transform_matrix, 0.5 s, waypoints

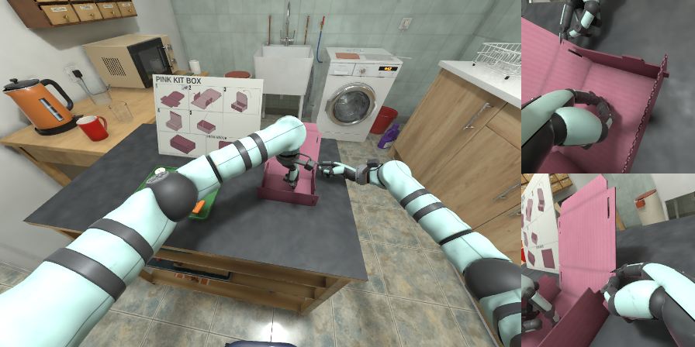R 631 -174 32, -26 91 -34, 96 21 -17, 0, tips 28 66 79, 25 93 102, 4 33 54. L 570 -57 36, -41 27 -87, -73 47 49, 0, tips 28 -66 79, 24 -91 102, 4 -33 54. Base. Head 2 31. Camera 209 2 471, 70 4 -71, 4 -100 -1
right matrix: 0.078 0.963 -0.256 0.631 0.368 0.211 0.905 -0.174 0.926 -0.165 -0.338 0.032; gripper: 0.000; thumb: 0.028 0.066 0.079; index: 0.025 0.093 0.102; middle: 0.004 0.033 0.054
left matrix: -0.542 -0.733 -0.411 0.570 -0.841 0.471 0.267 -0.057 -0.002 0.490 -0.872 0.036; gripper: 0.000; thumb: 0.028 -0.066 0.079; index: 0.024 -0.091 0.102; middle: 0.004 -0.033 0.054
base: 0.000 0.000 0.000
head: 0.041 0.548

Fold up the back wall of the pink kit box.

right matrix: 0.039 0.943 -0.330 0.612 0.371 0.293 0.881 -0.173 0.928 -0.156 -0.338 0.045; thumb: 0.028 0.065 0.080; index: 0.026 0.092 0.102; middle: 0.004 0.033 0.055
left matrix: -0.543 -0.727 -0.421 0.569 -0.840 0.469 0.274 -0.057 -0.002 0.502 -0.865 0.033; thumb: 0.027 -0.066 0.079; index: 0.026 -0.096 0.100; middle: 0.005 -0.033 0.054
